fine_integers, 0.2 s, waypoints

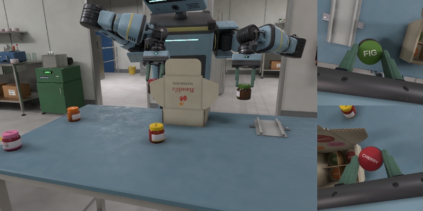R 413 -132 185, 52 -12 -85, -20 -98 1, 47. L 450 242 158, 35 -11 -93, -26 -97 1, 48. Base. Camera 1433 -60 355, -96 -5 -28, -5 100 -3
41274,-13222,18452,29437,-2938,8425,4727,45002,24230,15809,30034,-3891,5607,4755,0,0,0

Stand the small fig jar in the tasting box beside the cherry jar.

39407,-8030,17253,29331,-3316,8393,3806,44984,24222,15891,30021,-3894,5623,3824,-1,0,-1
